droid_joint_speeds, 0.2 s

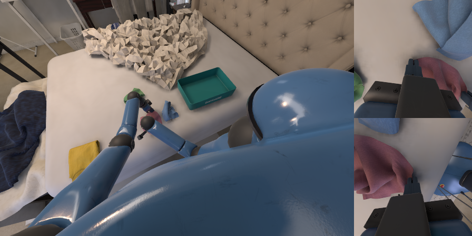R joints -32 4 100 -8 -102 96, 423 -37 27, 9 -10 -99, -91 -41 -5, 2. L joints -22 39 45 19 -75 -61, 614 -77 28, 3 -34 -94, -99 -16 3, 2. Torso joints 586. Base. Camera 90 -30 809, 42 -21 -88, -45 -89 0

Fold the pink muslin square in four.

[-0.18, 0.02, 0.19, -0.28, -0.24, -0.46, 0.97, 0.06, -0.22, 0.61, -0.04, -0.24, 0.07, 0.96, 0.001, 0.000, 0.000, 0.00]
